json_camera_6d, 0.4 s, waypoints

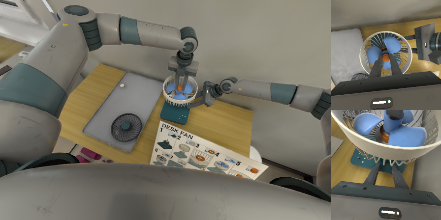R 155 -44 815, -58 29 76, 20 -85 48, 46. L 81 -125 695, 1 49 87, 94 30 -18, 26. Base. Head 6 60. Camera 1511, 0 -49 -87
{"right": {"position": [0.155, -0.044, 0.815], "rotation": [-0.788, -0.432, -0.439, 0.198, -0.852, 0.484], "gripper": 0.046}, "left": {"position": [0.081, -0.125, 0.695], "rotation": [0.344, -0.819, 0.459, 0.939, 0.295, -0.176], "gripper": 0.026}, "base": [0.000, 0.000, 0.000], "head": [0.101, 1.052]}

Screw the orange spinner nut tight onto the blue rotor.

{"right": {"position": [0.154, -0.037, 0.826], "rotation": [-0.793, -0.430, -0.431, 0.199, -0.852, 0.484], "gripper": 0.046}, "left": {"position": [0.079, -0.126, 0.696], "rotation": [0.989, -0.134, 0.069, 0.150, 0.857, -0.492], "gripper": 0.000}, "base": [0.000, 0.000, 0.000], "head": [0.101, 1.052]}
